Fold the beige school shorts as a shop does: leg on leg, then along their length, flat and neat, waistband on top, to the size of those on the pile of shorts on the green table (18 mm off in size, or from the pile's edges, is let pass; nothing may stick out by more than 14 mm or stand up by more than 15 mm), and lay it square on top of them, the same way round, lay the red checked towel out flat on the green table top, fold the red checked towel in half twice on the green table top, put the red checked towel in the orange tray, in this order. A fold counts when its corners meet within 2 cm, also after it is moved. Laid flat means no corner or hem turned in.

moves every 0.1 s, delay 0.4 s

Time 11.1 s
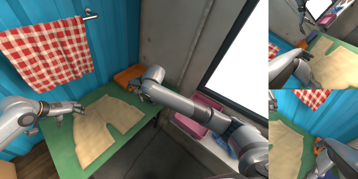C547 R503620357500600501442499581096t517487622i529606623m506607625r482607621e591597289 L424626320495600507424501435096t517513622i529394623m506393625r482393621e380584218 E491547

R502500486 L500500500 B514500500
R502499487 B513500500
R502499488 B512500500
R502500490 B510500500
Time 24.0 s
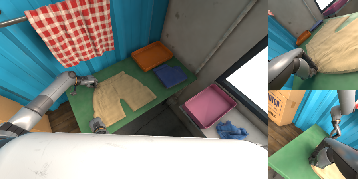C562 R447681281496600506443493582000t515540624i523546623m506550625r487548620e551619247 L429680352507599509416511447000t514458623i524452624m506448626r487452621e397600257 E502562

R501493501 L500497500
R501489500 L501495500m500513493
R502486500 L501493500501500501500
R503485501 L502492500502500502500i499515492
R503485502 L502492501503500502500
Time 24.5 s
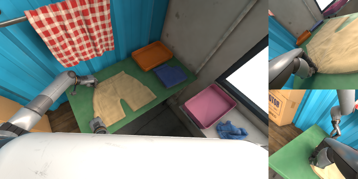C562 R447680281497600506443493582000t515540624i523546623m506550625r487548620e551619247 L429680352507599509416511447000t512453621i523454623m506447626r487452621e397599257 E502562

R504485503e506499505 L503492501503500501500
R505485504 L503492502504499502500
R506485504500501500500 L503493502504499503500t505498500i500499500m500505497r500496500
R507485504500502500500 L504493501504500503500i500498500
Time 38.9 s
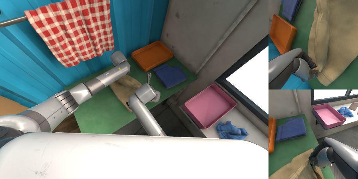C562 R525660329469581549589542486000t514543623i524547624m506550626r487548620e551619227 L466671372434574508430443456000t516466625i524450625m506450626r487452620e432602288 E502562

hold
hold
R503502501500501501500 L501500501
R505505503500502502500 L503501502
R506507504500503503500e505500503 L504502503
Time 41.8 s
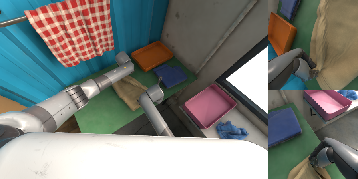C562 R534677335466577554577556470000t514543623i523547624m506550626r487548620e554620231 L471676378434574508430443456000t516466625i524450625m506449626r487452620e442600293 E502562

Rt507531484i499483491 Lm500512493
Rt505520490i499491495m500495495r500505501 Lt504473489i499511495m500505495r500495501
Rt503499498i501509501m500507499r499514501 Lt502492496i500495499m500492498r499486501
Rt502483501i502517501m500515499r498517501 Lt501507499i501486501m500488500r498483501
Rt502480501i502516501m500514499r499512500 Lt501511500i502484499m500485500r499488500
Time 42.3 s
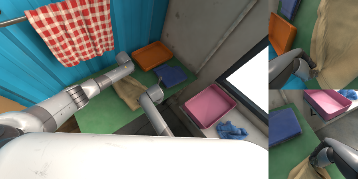C562 R534676335466577554577556470000t514543623i523547624m506550626r487548620e554620231 L471676378434575508430443456000t516466625i524450625m506449626r487452620e443600293 E502562

Rt501484501i501513500m500512499r499509500 Lt501513501i501485499m500488500r499492500
Rt500494500m500505500 Lt500506500i501493499m500494499
Lt500501500i500499500
Rt500501500r500503500 Lm500501500
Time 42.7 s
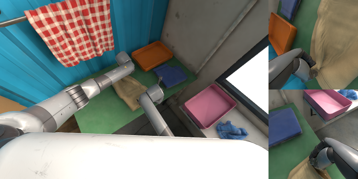C562 R534677335466577554577556470000t516540622i524555625m506557625r486560621e554620231 L471676378434574508430443456006t516465623i524443625m506442625r486440621e443600293 E502562

Lt500499500i500502500
Li500501500
hold
hold
R501499499r500503500 L502499501
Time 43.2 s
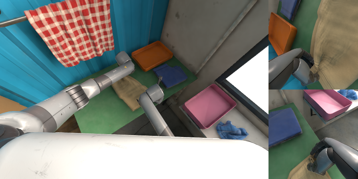C562 R534676335466577554577556470026t517525623i525568625m506568625r486568621e554620231 L471676378434574508430443456027t517475623i525431625m506432625r486432621e443600293 E502562

R503498498 L504498502
R505498497 L506497503
R506497495r500499500 L508497505
R507496493 L511497507
R509496492 L512497507
R511496491 L514497508
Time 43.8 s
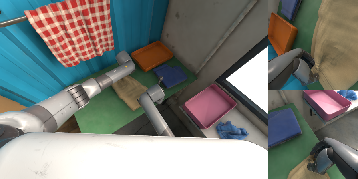C562 R535676334466577554577556470026t517526623i525568625m506568625r485570621e554620230 L472676379434574508430443456027t517475623i525432625m506432625r486432621e444599294 E502562

R512495489e510498488 L515497509
R512492490 L516494509
R512490491 L515491509
R511487493 L513488509
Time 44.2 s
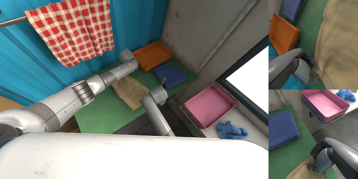C562 R538674331466577554577556470026t517526623i525568625m506568625r485569621e555620227 L477675382434574508430443456027t517475623i525432625m506432625r486432621e449597296 E502562

R509485494e512498495 L512485507
R506483496e518498499 L509482505
R505483498e513499500 L506482504
R503490500 L503488503
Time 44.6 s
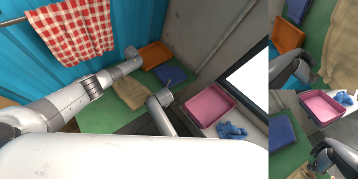C562 R543671327466577554577556470026t517526623i525568625m506568625r485569621e559619222 L484672386434574508431443456027t517475623i525432625m506432625r486432621e458592300 E502562

R501497500
hold
hold
R500500500
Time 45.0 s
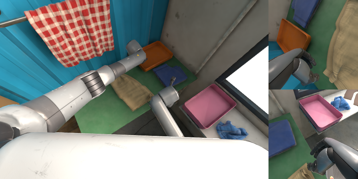C562 R546664325466577554577556470026t517526623i525568625m506568625r485569621e564618221 L487665388434575508430443456027t517475623i525432625m506432625r486432621e461588302 E502562

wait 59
R499499501501496499500t500502500i500498500m500497500r500498500 L498499499500498499500t500498500i500502500m500503500r500504499
R497499502502493498500t500508500i499492500m500491500r501492500 L497499498501496498500t500495500i500504500m500505500r501506499
R497499503502491497500t500510500i499490500m500495500r501490500 L496499498501496498500i500504500m500505500
R496499503502491497500t500504500i500495500m500494500r500495500 L496499498501495498500t500496500i500505500m500505500r500505500
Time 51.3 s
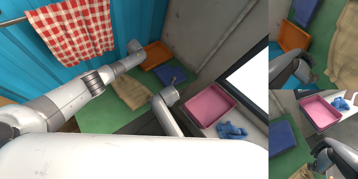C562 R546663325466577554577556470026t517526623i525568625m506568625r485569621e564618221 L487664388434574508430443456027t517475623i525432625m506432625r486432621e461588302 E502562

R496499503502490497500t500503500i500496500m500496500r500496500 L496498498502495498500t500496500i500505500m500505500
R497498503502489497500t500502499i500498499m500498499 L496498498502494497500t500496500i500504500m500503500
R497498503502488497500t501512496i499492497m500497498 L495499498502494497500t500501500i500501500m500501500
R496499503503488496500t500501500i500499500m500499500e515498503 L495498498502494497500t500494498i500504499m500502499
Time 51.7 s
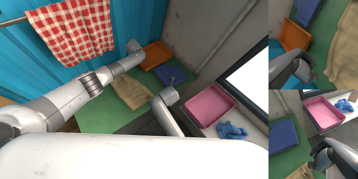C562 R545663326463577553581554478013t517532623i525562625m506562625r486562621e566618221 L486664388435576506431445453019t517471623i525435625m506436625r486437621e458590301 E502562

R496499504503487496500t500505498i500497499m500497499e516497504 L494499497502493497500t500499500i500501500m500501500
R495498505503486496500t501511496i499494498m500495499e514497504 L495499497502493496500t500496499i500502499m500502499
R495498504503486496500t499497502i500502501m500501501e514497504 L495499498502493496500t501491498i500505499m500503499
R496499504503486496500t500498501i500501501m500501501 L494498498502492496500t501485495i499508497m500504498
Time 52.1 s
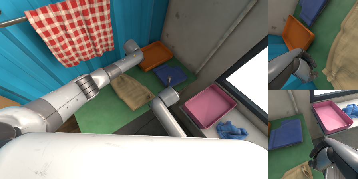C562 R544663327458577548586550494004t517537622i524556624m506558624r486558621e571617221 L485663387438578503433449445011t517468623i525440625m506440625r486440621e454592300 E502562

R495499504503485496500t500493502i500503501m500503501 L494499497502492496500t501489496
R495499504503484495500t500496501 L494498498503492496500t499508503i500495502m500497502
R495499505503484495500 L493499497503492496500m500496502
R495500505503484495500 L494499497503492496500
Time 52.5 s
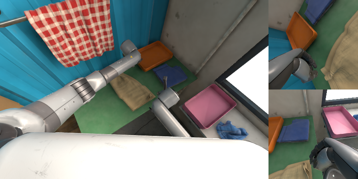C562 R542662329454578543589544514000t517542621i524555623m506555623r486558621e577616223 L483663385442582499437455437004t517463622i524443624m506443624r486440621e449595298 E502562

R495500505504484496500e517493508 L494500497502491496500
R495500505504483496500 L493500497502491496500t500501500
R495500504503483495500 L494500497503491496500
R495500505504483495500 L494500497503491496500
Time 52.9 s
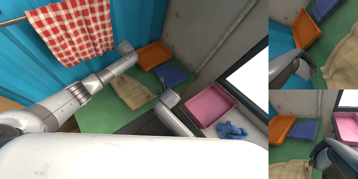C562 R539662331451580535585537537005t517536623i524557624m506558624r486558621e583614226 L480662384448585496443462428004t517463623i524442625m506442624r486440621e445598295 E502562

R495501505504483495500 L493500498503491496500
R494501504503482495500 L493500497503491495500
R494501504503482495500e516491514 L493500497503491495500e491505493
R495501505504482495500e516490515 L493501497503491496500
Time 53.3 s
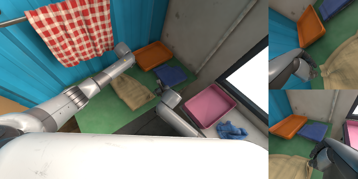C562 R537662333449582526576528559005t517536623i524557624m506558624r486558621e590612229 L478663383454589493451468419008t517466624i525441625m506441625r486440621e442601292 E502562

R495501505504482495500e514491514 L494501498503491496500
R495501504504482495500e512491515 L494502497503491495500
R495501504504482495500e512490516 L493501498503491495500
R494502504504482494500e511490517 L493502497503490495500
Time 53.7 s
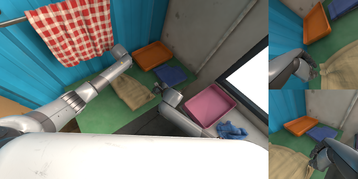C562 R534662335450585516558519579005t517536623i524557624m506558624r486558621e597608235 L475663381462592491461475411008t517466624i525441625m506441625r486440621e438604288 E502562

R494503504503483494500 L494502497503490496500
R495503504503483495500 L494502497503491496500
R495502504504482495500 L494502498503491495500
R495503503504482495500 L494503498503491495500
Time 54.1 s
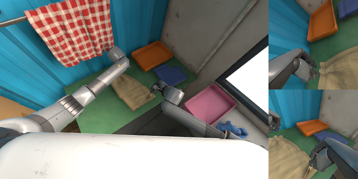C562 R532663337454588508536510593005t517536623i524557624m506558624r486558621e602604241 L473663380470595490472482406008t517466624i525441625m506441625r486440621e436606284 E502562

R495503503503483495500 L494503498503491496500
R495503503503484495500 L494503497502492496500
R495503503503484495500 L494503498502492496500
R495504503503483496500 L494503498503491496500
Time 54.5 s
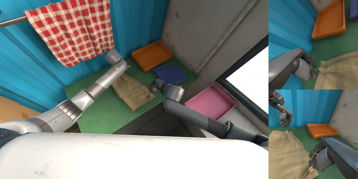C562 R530664338461592501510503599005t517536623i524557624m506558624r486558621e606600249 L470664379478597491485488402008t517466624i525441625m506441625r486440621e435609280 E502562

R495503503503484496500 L495503498503492496500
R496503502503485495500 L495503497503492496500
R496504502503485495500 L495503498503492496500
R496504502503485496500 L495504498502492496500
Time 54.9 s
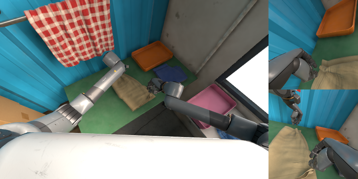C562 R528666340469595497484498599005t517536623i524557624m506558624r486558621e608595257 L468666378486599492498492400008t517466624i525441625m506441625r486440621e435611277 E502562

R496504502502486496500 L495504498502493496500
R497504502502487496500 L495503498502493497500
R497503502503487496500e498485521 L496503498502493497500
R497503501503487496500 L496503499502494497500
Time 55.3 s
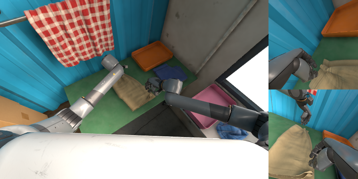C562 R526668341477597494461496592005t517536623i524557624m506558624r486558621e609590265 L466667377493600496510497401008t517466624i525441625m506441625r486440621e435613273 E502562

R497503501502488497500 L496503499502494497500
R497504501502489497500 L496504499502494497500
R497504501502490497500 L497504498502495497500
R497503501501490497500 L497503498502495498500
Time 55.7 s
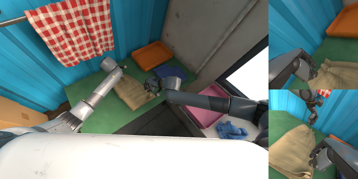C562 R525669342484599494442495581005t517536623i524557624m506558624r486558621e609584274 L464668377499600498521499402008t517466624i525441625m506441625r486440621e436614270 E502562

R498503501501491497500 L497502499502495498500e497499498
R498503501502492498500 L498504499501496498500
R499508500 L498508500e496499501
R499512500500499499500 L500513500e494499504
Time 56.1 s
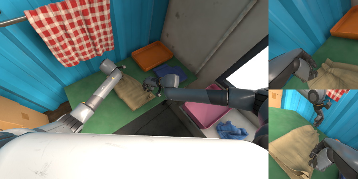C562 R523671343490599495429496570005t517536623i524557624m506558624r486558621e607579281 L463670376504600501529500404008t517466624i525441625m506441625r486440621e436615268 E502562

R501514499 L501514500e497498504
R502512499500500500500 L502512501e502499503
R503508497 L504508502e504499504
R505504495 L506504503
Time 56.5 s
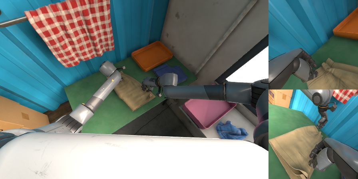C562 R523673343493600497421497562005t517536623i524557624m506558624r486558621e604577286 L462673376506600503534501406008t517466624i525441625m506441625r486440621e435615267 E502562

R507502495 L508502504
R508502493 L510501506
R510501492 L511500507
R511501492 L511500507e503496510
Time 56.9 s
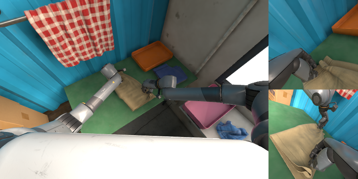C562 R524678342494600496421498561005t517536623i524557624m506558624r486558621e603580285 L463678377506600503534501406008t517466624i525441625m506441625r486440621e435614269 E502562

R510501493 L512499507e501495512
R510501493 L511500507e502494512
R510500492t500499501 L511500507e504494511
R509500492 L511500507e504494511
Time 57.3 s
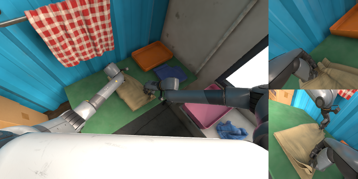C562 R527679340494600496421498562005t517536623i524558624m506558625r486558621e606580282 L467678379506600503534501406008t517466624i525441625m506441625r486440621e439613272 E502562

R510501493 L512499507e505494511
R510501492 L512499507e506494511
R510501493t499498500 L512500507e508494510
R508501494 L511500507
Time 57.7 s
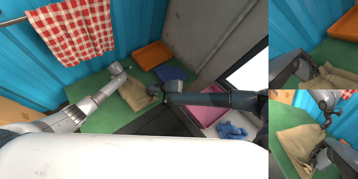C562 R531679336494600496421498562004t517537623i524558624m506558624r486558621e609579279 L472678382506600503534501406008t517466624i525441625m506441625r486440621e440611278 E502562

R505501496t499497500 L507499504
Rm500499500 L502500501
hold
hold
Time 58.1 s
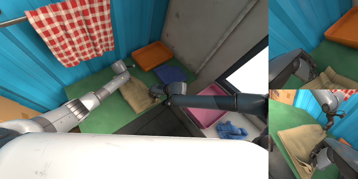C562 R535679333494600496421498562004t517537624i524558624m506558624r486558621e612578276 L477678385506600503534501406008t517466624i525441625m506441625r486440621e443608283 E502562

hold
Rt499498501
hold
R500502501499498497500
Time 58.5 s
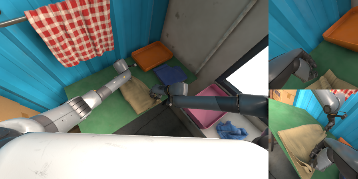C562 R537679332494600496421498562005t517536623i524558624m506557624r486558621e612577275 L478678387506600503534501406008t517466624i525441625m506441625r486440621e444607284 E502562

R500504502497496494500i500501501
R501505502m500501501
R502505502
R502505501t499498500
Rm500503501
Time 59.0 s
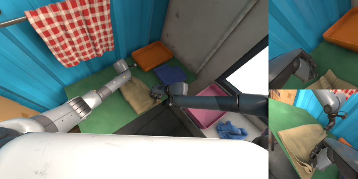C562 R536679333496600496421499561004t517536624i524557624m506557624r486558621e612576277 L478678387506600504534501406008t517466624i525441625m506441625r486440621e444607284 E502562

hold
Ri500503500
Rt499496501i501506501m500506502r500502500
R503505500t499489500i501513501m500513502r499508500
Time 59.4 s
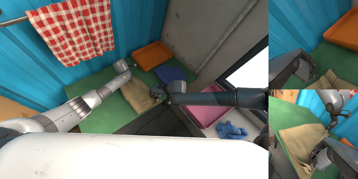C562 R536679333499600494419503559004t517536624i524556625m506556624r486558621e611574281 L478678387506600504534501406008t517466624i525441625m506441625r486440621e444607284 E502562

R505505499500500500500t499482499i502520500m500519501r499509500
R505505498t499473499i503528499m500526501r499512500
R503505499501500500500t499468498i503533498m500531500r499514500
R502505499t500472498i503529498m500530499r499512500
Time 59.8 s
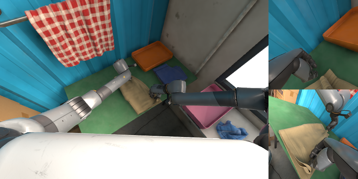C562 R536679333499600494419503559005t517535624i524557624m506556624r486559621e610574281 L478678387506600504534501406008t517466624i525441625m506441625r486440621e444607284 E502562

R502505498t500480498i502520498m500524499r499511500
R502504498499500500500t501503501
R502504498t500512502i500502500m500508501
R503503498499500500500t500513502i500496501m500502502r500501500
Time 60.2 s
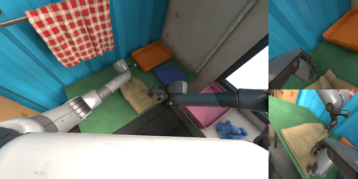C562 R538680333499600495419502559049t516513623i527580623m506577623r485572621e611574279 L478678387506600504534501406008t517466624i525441625m506441625r486440621e444607284 E502562

R503503498i499492502m500499503
R502504498i499490503m500496504
R503504497499500499500i499490502m500492503
R504504496499500499500t500501500i499491501m500490503
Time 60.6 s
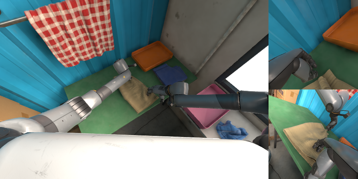C562 R539680332498600495419501559078t517503623i528599621m506597621r484583621e612575278 L478678387506600504534501406008t517466624i525441625m506441625r486440621e444607284 E502562

R505505496i499492501m500487502
R505506496i499494500m500487501
R505506496i500496501m500487501
R506506496i500497500m500489500
